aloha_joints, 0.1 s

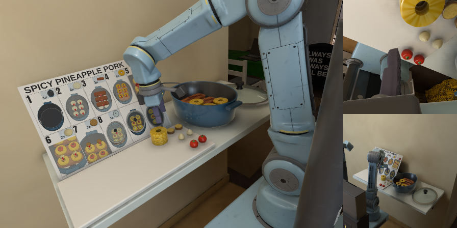R joints -13 6 19 110 -27 83 -36, 381 183 122, -7 -7 -100, 71 -70 0, 65. Torso joints 355. Camera -124 479 432, 73 -50 -46, -61 -79 -11
[-0.221, 0.103, 0.337, 1.913, -0.477, 1.455, -0.631, 0.91, 0.355]

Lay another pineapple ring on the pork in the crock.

[-0.223, 0.117, 0.337, 1.919, -0.472, 1.431, -0.617, 0.91, 0.355]
